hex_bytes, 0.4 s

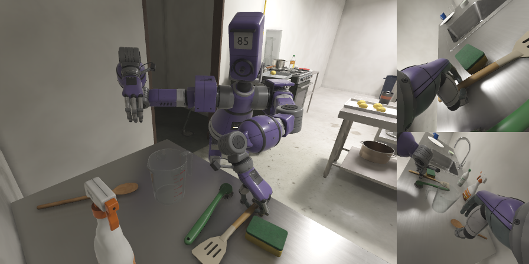R -204 275 670, 2 100 -9, 25 -9 -96, 42, tips 14 18 124, 21 75 125, 4 75 125, -12 76 122. L 180 496 455, 4 100 3, -72 0 69, 4, tips 17 -33 106, 18 -59 107, 6 -45 63, -10 -43 56. Camera 500, 1 45 90, 100 -2 0

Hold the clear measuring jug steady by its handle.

83382481D83A7BD75CA3A80B8517FF8017CC8008007CA7FF8007C280082D85A4AA85581E8F2FFF800800800800800800800800800800800800
